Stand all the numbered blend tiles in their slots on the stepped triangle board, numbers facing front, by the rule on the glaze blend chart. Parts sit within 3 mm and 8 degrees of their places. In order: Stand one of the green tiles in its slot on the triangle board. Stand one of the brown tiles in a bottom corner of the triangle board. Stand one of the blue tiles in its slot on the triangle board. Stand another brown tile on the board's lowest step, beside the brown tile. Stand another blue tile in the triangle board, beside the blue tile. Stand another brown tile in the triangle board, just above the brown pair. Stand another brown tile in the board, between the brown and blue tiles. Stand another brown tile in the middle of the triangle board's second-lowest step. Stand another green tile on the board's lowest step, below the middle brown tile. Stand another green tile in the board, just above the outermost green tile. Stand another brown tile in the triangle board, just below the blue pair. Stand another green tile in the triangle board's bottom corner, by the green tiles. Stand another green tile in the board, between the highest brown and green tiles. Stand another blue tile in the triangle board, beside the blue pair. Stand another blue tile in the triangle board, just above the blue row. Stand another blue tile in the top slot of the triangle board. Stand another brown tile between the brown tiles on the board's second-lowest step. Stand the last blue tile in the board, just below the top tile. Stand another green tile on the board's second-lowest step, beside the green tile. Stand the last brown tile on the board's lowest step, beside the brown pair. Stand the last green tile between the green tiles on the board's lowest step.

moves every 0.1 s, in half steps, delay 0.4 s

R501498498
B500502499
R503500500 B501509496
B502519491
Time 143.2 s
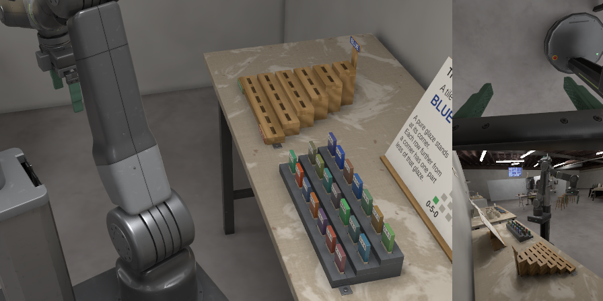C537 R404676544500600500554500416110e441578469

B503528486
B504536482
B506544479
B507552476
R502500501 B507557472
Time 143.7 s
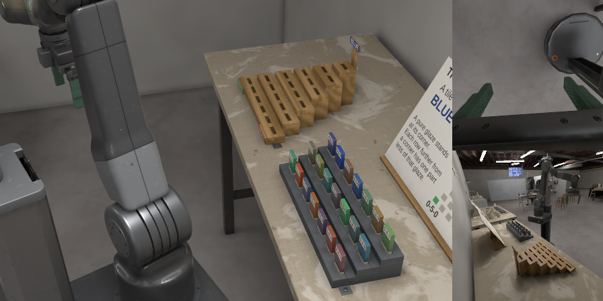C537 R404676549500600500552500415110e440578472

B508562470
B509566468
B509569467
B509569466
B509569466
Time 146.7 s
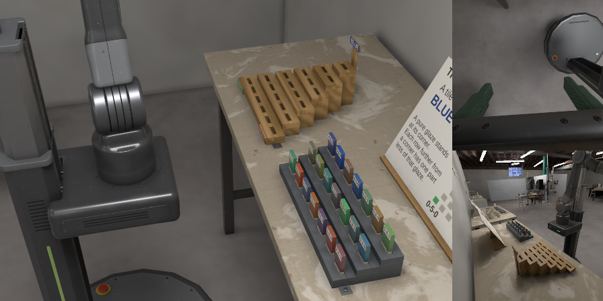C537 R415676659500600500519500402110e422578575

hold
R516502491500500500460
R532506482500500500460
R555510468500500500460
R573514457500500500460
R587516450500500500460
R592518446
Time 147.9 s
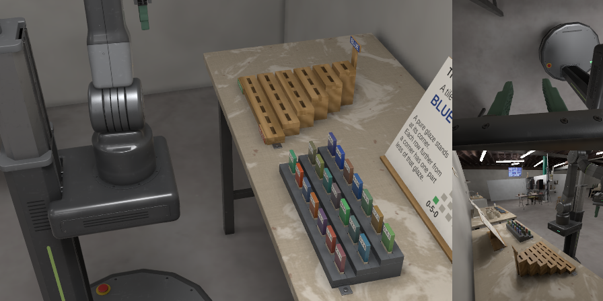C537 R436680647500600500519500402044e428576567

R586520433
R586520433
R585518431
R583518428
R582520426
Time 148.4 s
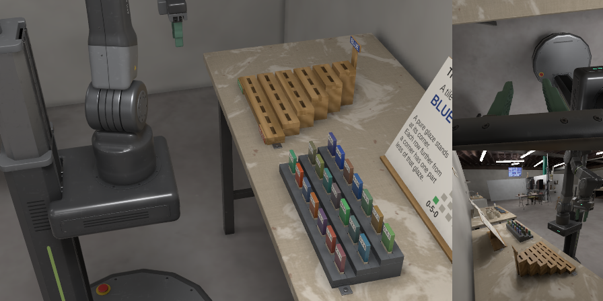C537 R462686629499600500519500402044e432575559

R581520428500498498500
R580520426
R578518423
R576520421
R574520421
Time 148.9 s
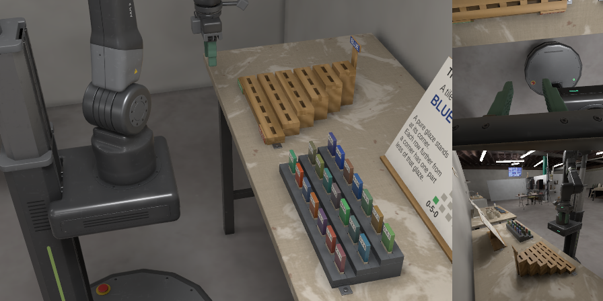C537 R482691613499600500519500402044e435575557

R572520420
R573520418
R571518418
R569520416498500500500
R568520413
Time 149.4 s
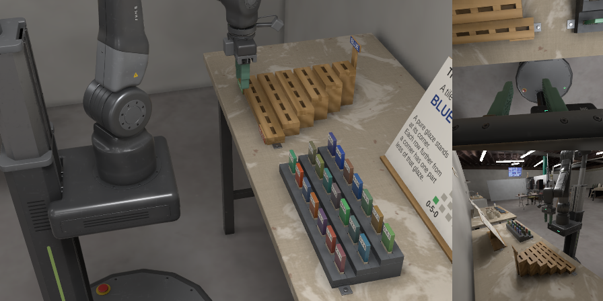C537 R502696592499600501520501402044e442576558

R565524415
R561530418
R551546428
R540558442
R523556466
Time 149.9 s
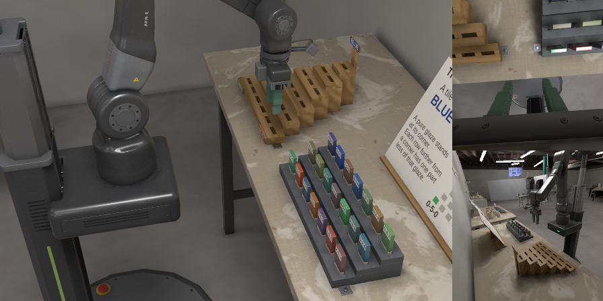C537 R522702568499600501520501402044e456578559

R511542486
R502520498
R498506500
hold
hold
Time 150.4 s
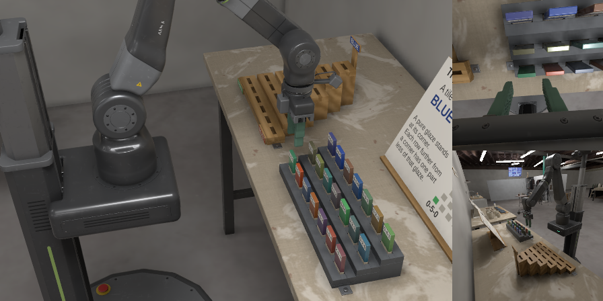C537 R533715553499600501520501402044e474584557

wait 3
R498498502
hold
R496498499
hold
hold
R498504502
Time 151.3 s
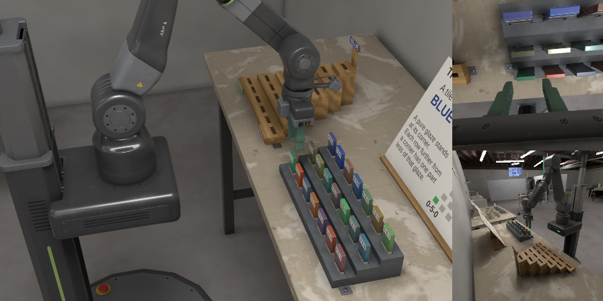C537 R533717553500600500520500402044e476585557

R495510503
R495518503
R496524501
R498532500
R498536500
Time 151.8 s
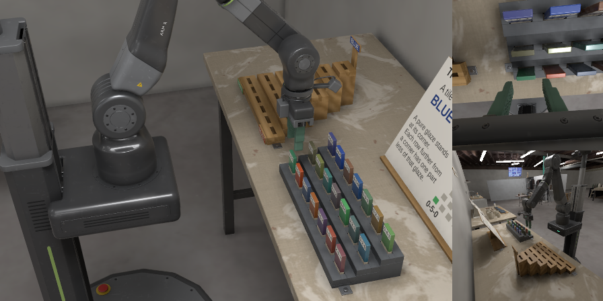C537 R532718553500600500520500402044e476585557

R498536500
R498532500
R498526500
R498516500
R498508500
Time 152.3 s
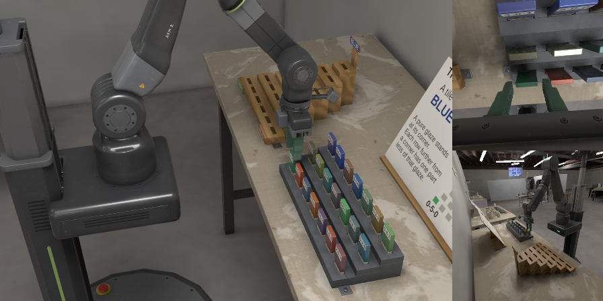C537 R532726554500600500520500402044e482589559

hold
hold
R498498500500500500460
R498498500500500500460
R498498500500500500460
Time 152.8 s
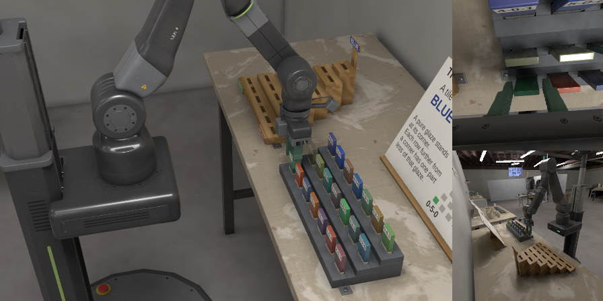C537 R532731554500600500520500402044e487592560

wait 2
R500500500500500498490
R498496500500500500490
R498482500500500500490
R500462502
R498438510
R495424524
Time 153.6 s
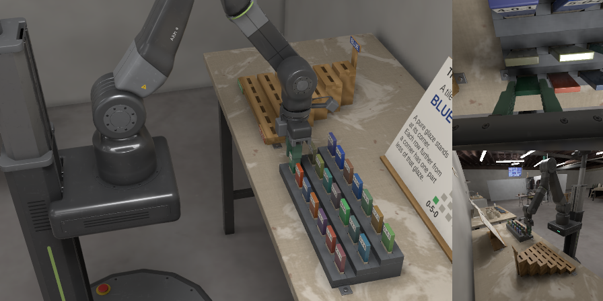C537 R532731554500600500520500402035e487592560

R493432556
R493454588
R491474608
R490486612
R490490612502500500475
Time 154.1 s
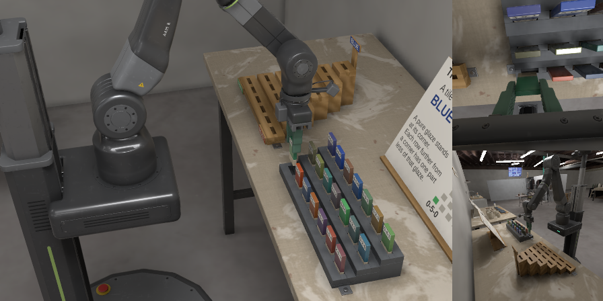C537 R532719556500600500520500402035e477586559

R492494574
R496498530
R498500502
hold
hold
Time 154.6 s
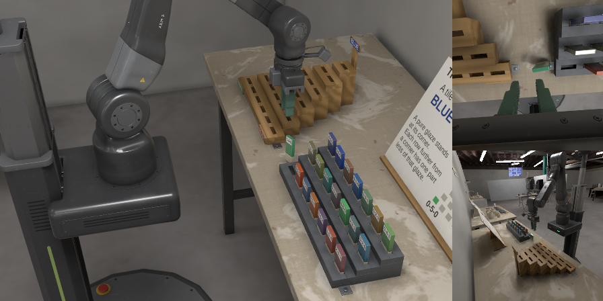C537 R530712583500600500520500402025e469584569

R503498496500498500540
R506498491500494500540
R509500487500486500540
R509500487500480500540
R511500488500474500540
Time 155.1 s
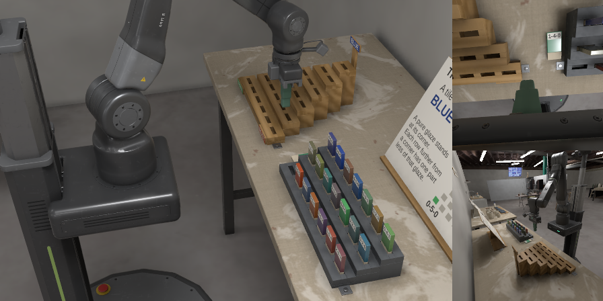C537 R529711587500600500520500402000e469584570

R511500486500470500540
R514500482500466500525
R519500477500462498500
R521502476500462498500
R519502475500462500500
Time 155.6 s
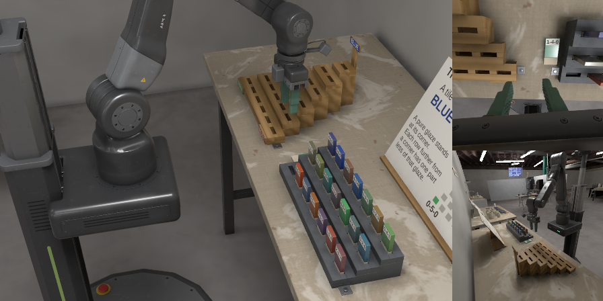C537 R532711584499600500534500406052e471585569

R519506477500462500500
R516512479500462500500
R514518482500462500500
R511524486500462498500
R509526487498462498500
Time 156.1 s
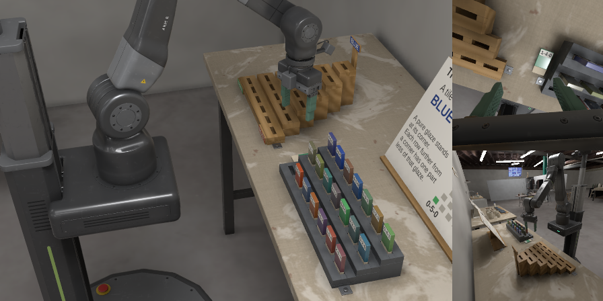C537 R537712579500600500563501423077e474586568

R506526489498462500500
R504528491500462500500
R503530494500464500500
R501532496500464498500
R500532498500462498500
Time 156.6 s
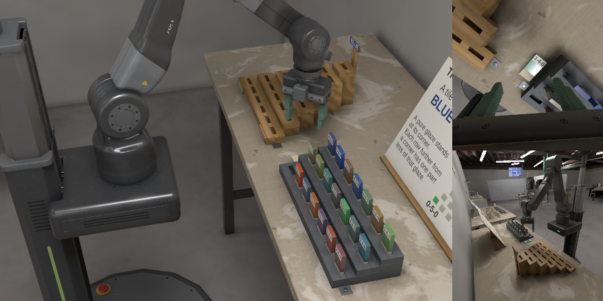C537 R541717574500600500587500450077e480589567

R498532500500462500500
R498532500500462500500
R498526500500464500500
R496518499500466500500
R498514500500472500500
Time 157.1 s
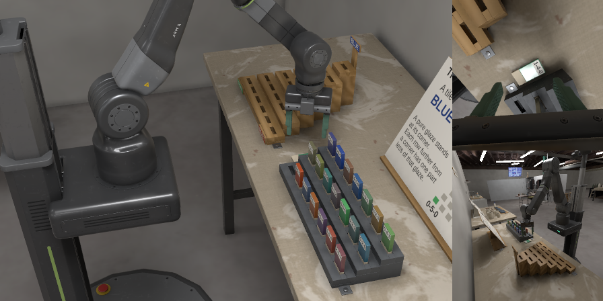C537 R542726573500600500599500483077e487593569

R498514500500478500500
R498514500500486498500
R498512500500492498500
R498506500500496500500
hold
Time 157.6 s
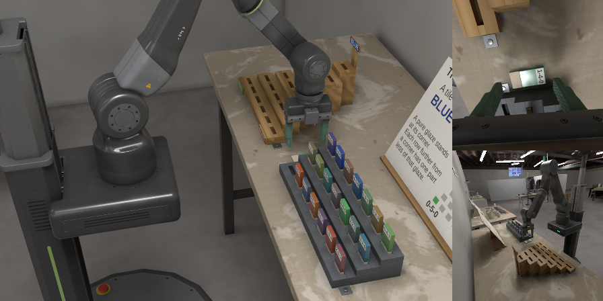C537 R542732573500600500599500513077e491597571

hold
R496508497
R496518497
R496526497
R496528499
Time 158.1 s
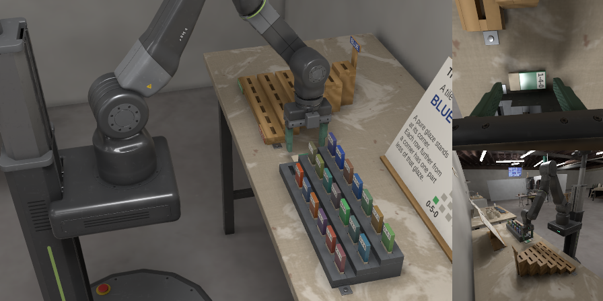C537 R542735573500600500597500523077e493598572

R498528500
R498524500
R498514500
hold
hold
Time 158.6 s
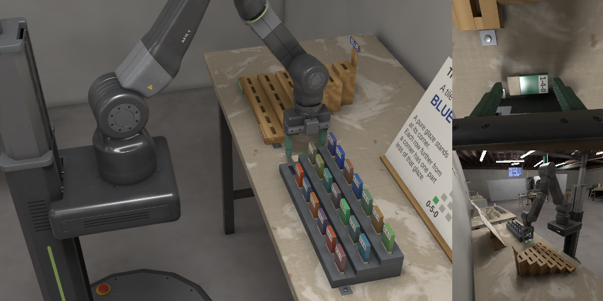C537 R542740573500600500597500523077e496601573

R498498498500500500460
R498498498500500500460
R500498500500500500460
hold
hold
R498500500500500500490
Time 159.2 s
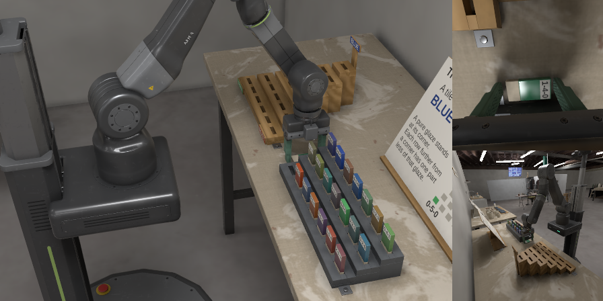C537 R541744573500600500597500523077e498603574

R498498500500500500490
R499488506500500498490
R501478515
R505478525
R508486534
R509494538
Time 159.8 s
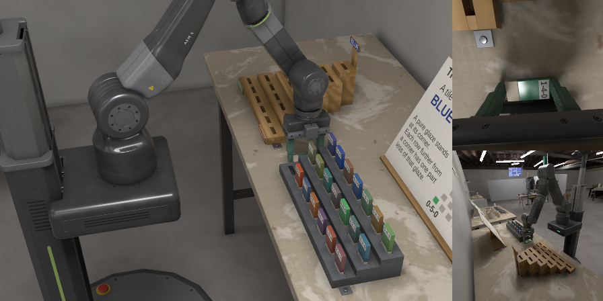C537 R542744573500600499597501522067e498603574

R507498540
R509502538502500500500
R507506536
R504514529
R502520521
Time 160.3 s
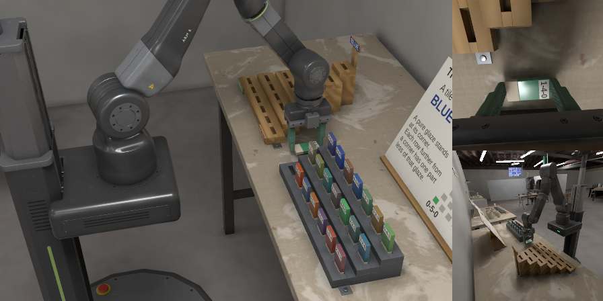C537 R543740581500600499597500523067e495602577

R502514511
hold
hold
hold
R498500498500500500513
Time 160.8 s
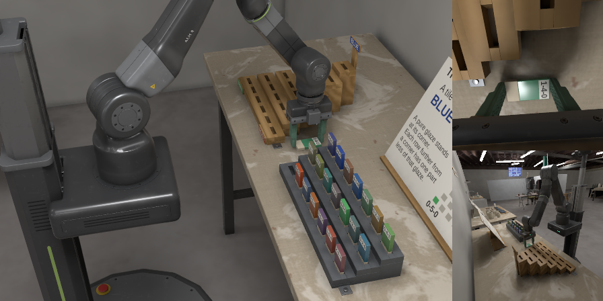C537 R545743589500600500597500523067e497606582

hold
hold
hold
hold
R498496500
R498494500
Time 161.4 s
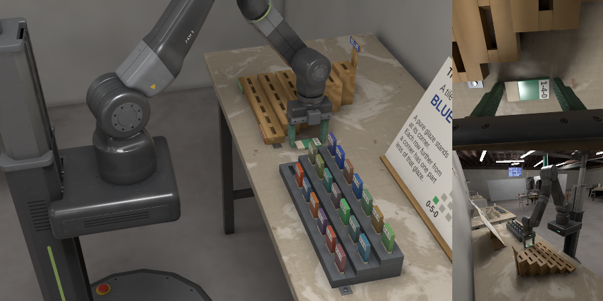C537 R545744589500600500597500522080e497606583

R498492498
R498494498
R498494500
R498494500
R498494500
R500494498500500500472
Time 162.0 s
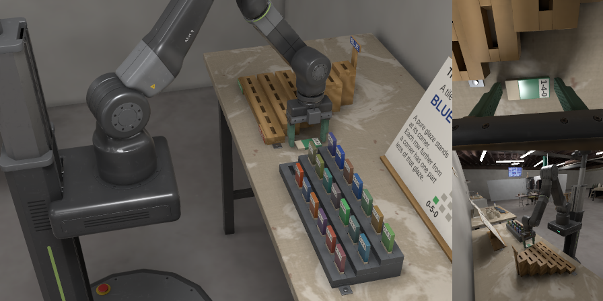C537 R545743589500600500597500523080e497606582

R500494500
R498494500
R498494500
R498494498
R498494498
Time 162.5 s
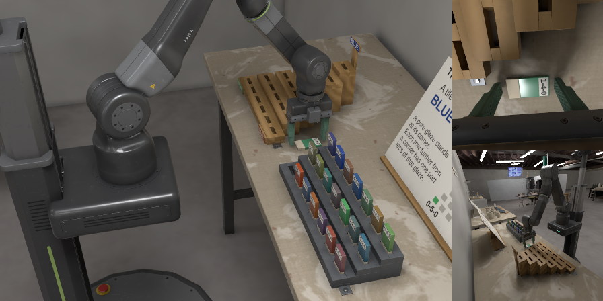C537 R545742589500600500597500523080e496605582

R498494498
R500494500
R502494500
R502494500
R502492498
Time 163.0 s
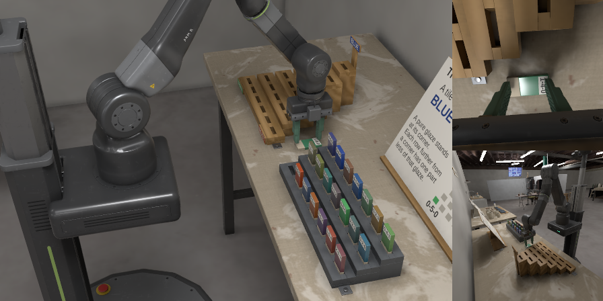C537 R545741589500600500597500523052e496604582

R500492498500504502500
R500494498500508502500
R502494500499514504500
R500494500497520507500
R500494498496524509500
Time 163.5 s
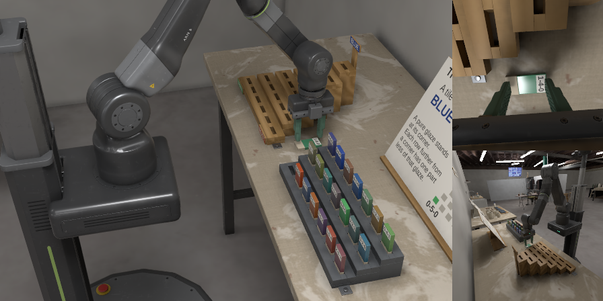C537 R546739590500600500597500523052e495604581

R500494498496528511500
R500492498496532511500
R498492500494534511500
R498492500491534513500
R500494500491534513500
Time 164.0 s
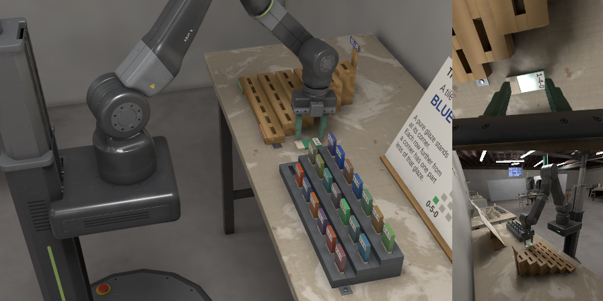C537 R547738589493600498600507505052e496604581

R500494498491534513500
R500494498490534510500
R502496498488534510500
R504498499488534512500
R506498499488534512500
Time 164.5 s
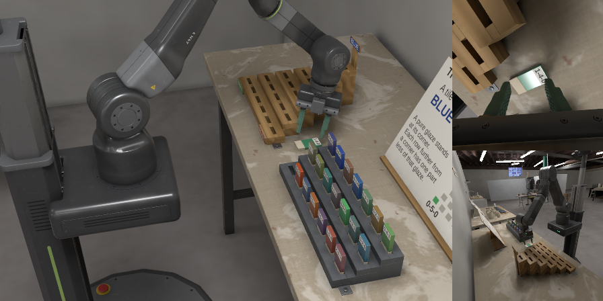C537 R547736590481598496595517473052e499607581

R506498499488534510500
R504498499486532510500
R504496499486532511500
R506498501484532511500
R506498499484532509500
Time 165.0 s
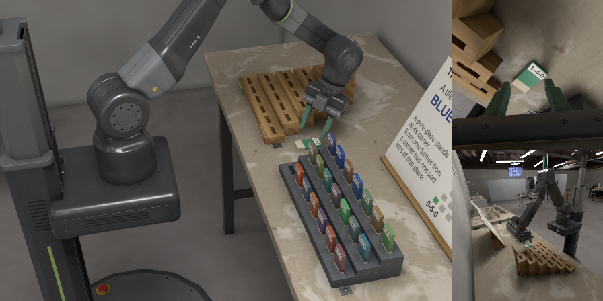C537 R548736589469595493579521443052e503611582

R504498499482532509500
R504496499482532509500
R506498501482530509500
R506498499482528509500
R506498499482526509500
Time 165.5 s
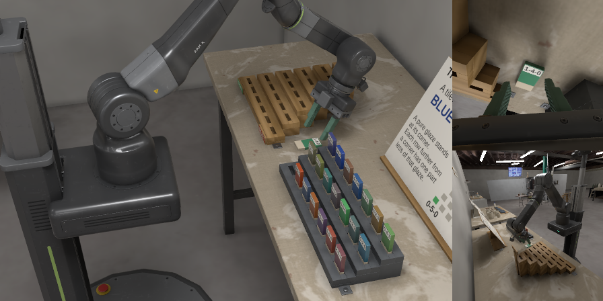C537 R550735590458590490556517419052e508617583

R506498499484524507500
R504498499487518506500
R502498498491512504500
R502498500493508503500
R502498500
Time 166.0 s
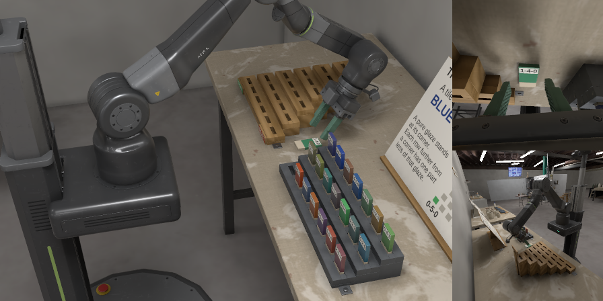C537 R552735590448584488532506405052e513624584

R502498500
R504498499500502500500
R504500499
R502500498500500500500
R502498500
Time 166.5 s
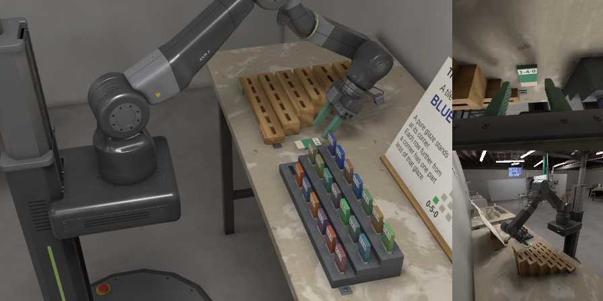C537 R553735590444582487523500403052e515627584

R502498500
R502500500
R504500499
R504498499
hold
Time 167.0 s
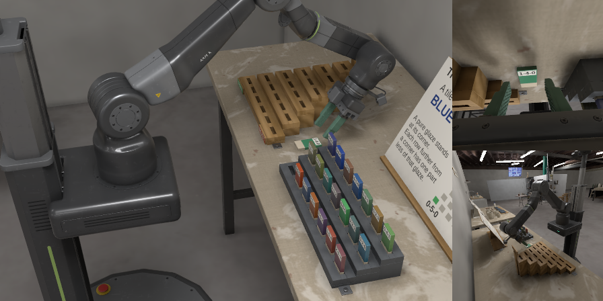C537 R554735590444582487522500403052e516628584

hold
hold
R500500500
R502500500
hold
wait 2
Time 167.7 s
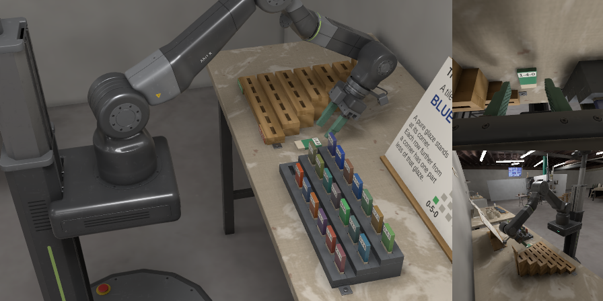C537 R556735590444582487523500403052e516629584

hold
R493508497
R487518495
R482524497
R482524497
R481524494
R483522495
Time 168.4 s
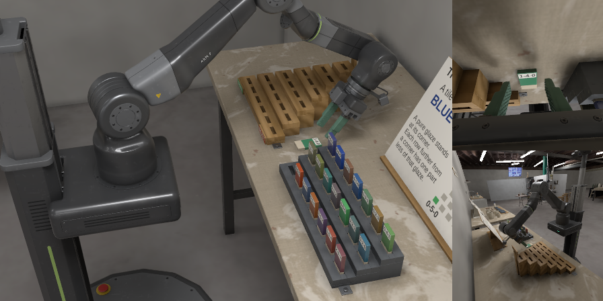C537 R556736590444582487523500403052e517630584

hold
R496502499
hold
R498498500500500500460
R498498498500500500460
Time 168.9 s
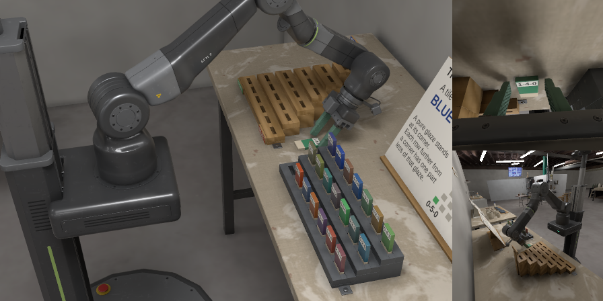C537 R552742589444582487523500403052e517631585

R498498498500500500460
hold
R498498500500500500460
R498500500500500500490
R500492500500500498490
R500480500501500494490
R500464500502500490500
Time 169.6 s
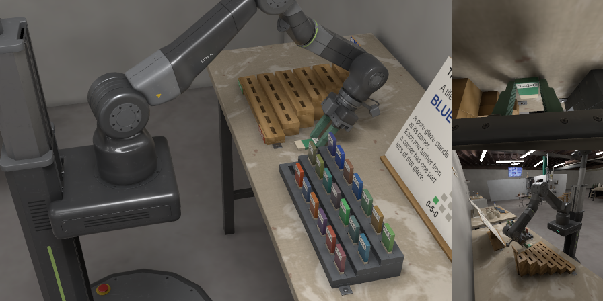C537 R551743589444582487523500403035e517631585

R500450498503500486500
R504438501504500478500
R503430505507500473500
R500426508508500469500
R499428514507500465500
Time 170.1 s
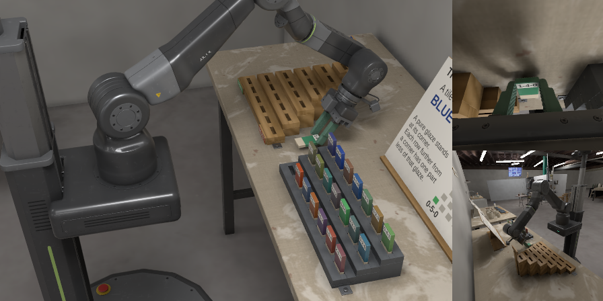C537 R551740589446583487523500403035e515627585

R492442531507500463500
R482460551507500463500
R473478564507502463500
R470488572509502463500
R467494575509500465500
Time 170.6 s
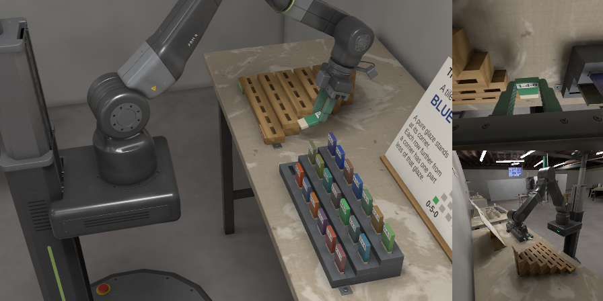C537 R552721591470595493522499403035e499606580

R467498575507500465500
R467498575507500463500
R467496575509500463500
R467494575509500463500
R469494574509500463500
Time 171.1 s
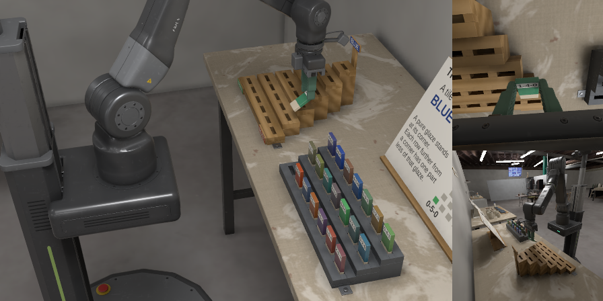C537 R546716608504600499521499402035e480594583

R470496572509500465500
R469496567508500467500
R469496565508500469500
R469494567508500467500
R470494572509500465500
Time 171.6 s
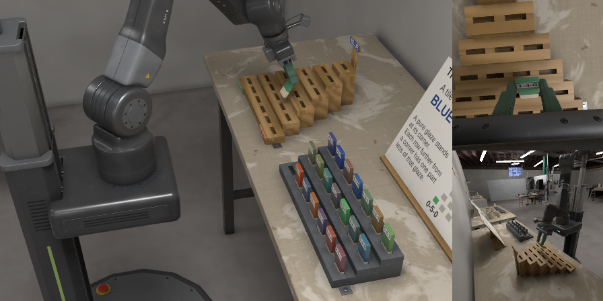C537 R537715629537593506520498402035e467591591

R470496572509500465500
R473496568509500465500
R474500558508500471500
R479506545506498479500
R487514526505498485500
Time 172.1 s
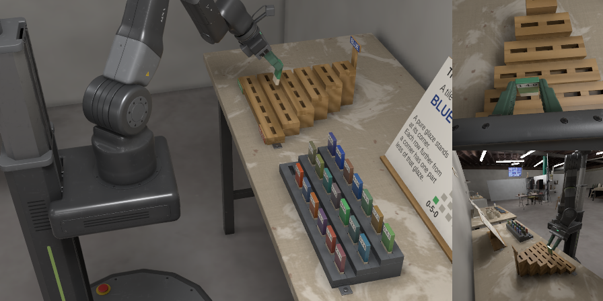C537 R529714648563577511519498402035e463594599

R496518511504500491500
R500512502
hold
hold
R498500498
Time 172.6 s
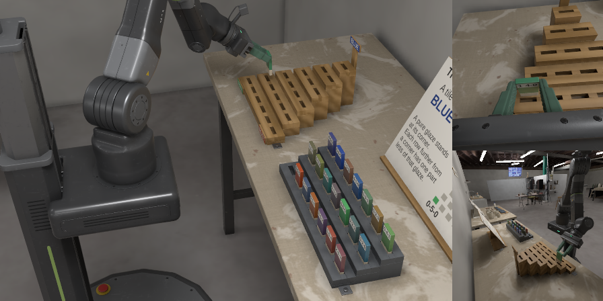C537 R522716662579559516520500402035e461602612

hold
R496498497499500504500
R495498495496500511500
R495498495495500515500
R496496497
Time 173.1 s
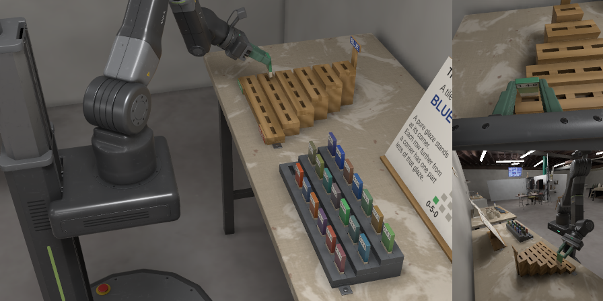C537 R522718663580558516519500402035e462603614

hold
hold
hold
R498500498
hold
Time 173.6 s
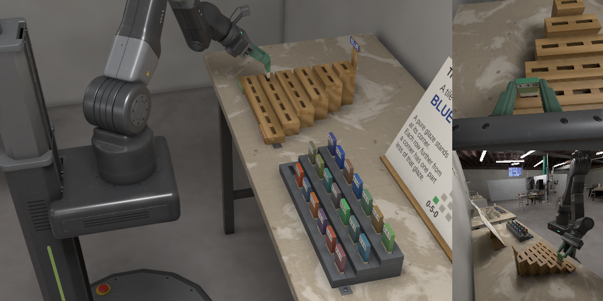C537 R522717662575564514520499402035e460601612

R498504498
R500506500502502500500
R500508500
R498510498
R498516498
R500520498
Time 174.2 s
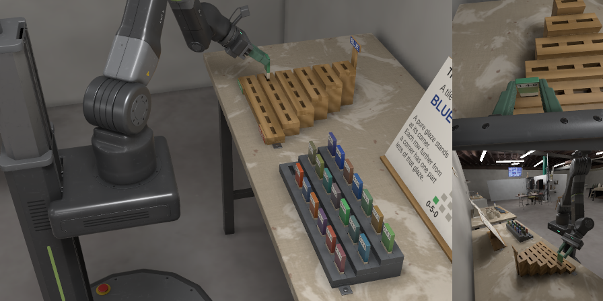C537 R521718662575564514519499402035e461602612

R498520498
R498512498
hold
hold
hold
